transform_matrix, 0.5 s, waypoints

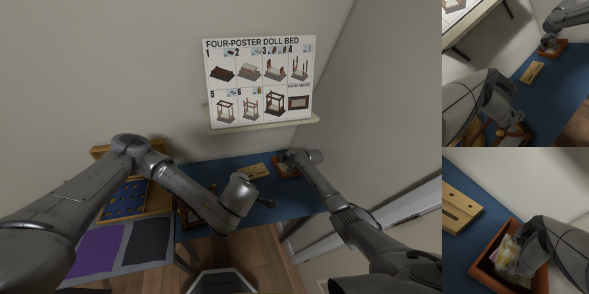R 695 -455 24, 2 -2 -100, 99 17 1, 52, tips 13 16 134, 25 84 136, 7 84 135, -11 43 72. L 414 -104 233, 0 0 -100, -98 20 0, 32, tips 15 -27 134, 25 -75 135, 7 -75 135, -11 -43 72. Base. Head -4 45. Camera 136 -8 783, 70 -5 -71, -7 -100 0
right matrix: -0.167 0.986 0.017 0.695 0.986 0.167 -0.021 -0.455 -0.023 0.014 -1.000 0.024; gripper: 0.052; thumb: 0.013 0.016 0.134; index: 0.025 0.084 0.136; middle: 0.007 0.084 0.135; ring: -0.011 0.043 0.072
left matrix: -0.196 -0.981 0.001 0.414 -0.981 0.196 -0.001 -0.104 0.001 -0.001 -1.000 0.233; gripper: 0.032; thumb: 0.015 -0.027 0.134; index: 0.025 -0.075 0.135; middle: 0.007 -0.075 0.135; ring: -0.011 -0.043 0.072
base: 0.000 0.000 0.000
head: -0.069 0.785

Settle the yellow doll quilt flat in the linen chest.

right matrix: -0.168 0.986 0.014 0.694 0.986 0.168 -0.021 -0.456 -0.024 0.011 -1.000 0.023; gripper: 0.056; index: 0.026 0.087 0.136; middle: 0.007 0.089 0.135
left matrix: -0.195 -0.981 0.000 0.415 -0.981 0.195 -0.002 -0.104 0.001 -0.001 -1.000 0.232; index: 0.025 -0.074 0.135; ring: -0.011 -0.043 0.071
